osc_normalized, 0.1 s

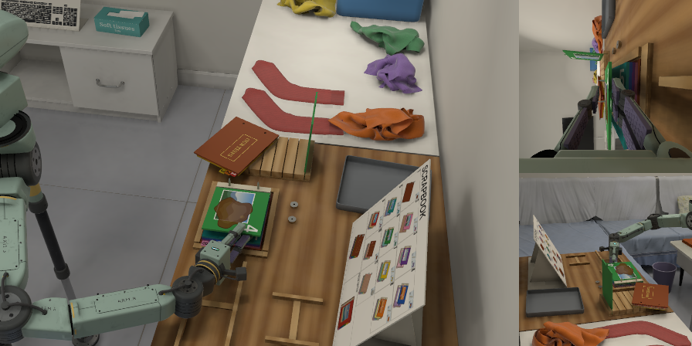R 725 155 64, 9 98 -15, 3 -15 -99, 20. Base. Camera 1116 -771 1191, -25 69 -68, 93 36 1

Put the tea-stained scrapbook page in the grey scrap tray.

[0.020, 0.017, 0.000, -0.004, 0.011, 0.110, 0.68, 0.000, 0.000, 0.000]
